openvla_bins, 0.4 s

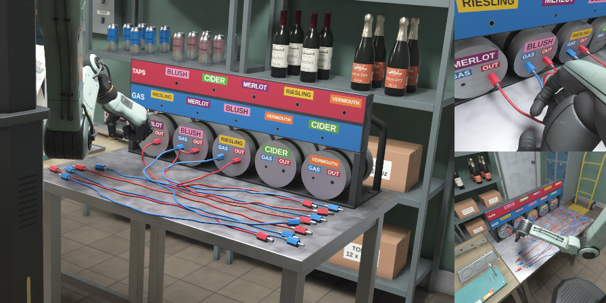R -284 -33 1903, -16 78 60, 99 12 12, 13, tips 22 34 128, 24 79 131, 8 52 89, -13 48 80. Base. Camera 558, 7 -96 -25

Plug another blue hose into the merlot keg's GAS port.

115 134 116 127 73 109 28 128 128 128 128 128 128 128 128 128 128 128 128 128 128 128
